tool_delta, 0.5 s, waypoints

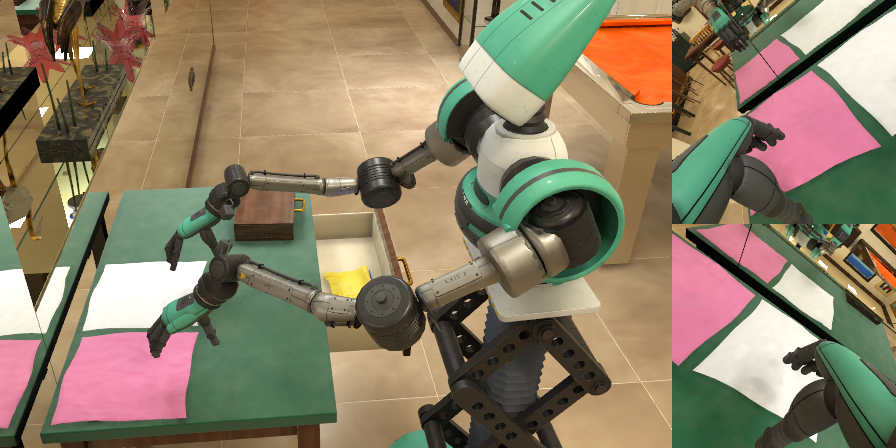R -320 915 1296, 1 100 -7, -100 0 -10, 95, tips 15 -8 124, 21 102 125, 4 102 126, -13 102 122, -28 101 104. L -298 922 1036, -1 100 7, 100 0 9, 95, tips 15 8 124, 21 -102 125, 4 -102 126, -13 -102 122, -27 -101 104. Base. Camera 1806, 0 53 85, 100 0 0

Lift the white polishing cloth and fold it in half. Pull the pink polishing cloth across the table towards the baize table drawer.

R500501501500500500500t500500501i500500500m500500500r500500500l499500501 L500499501500500500499t500500500i500500500m500500500r500501500l499500500 B510500500
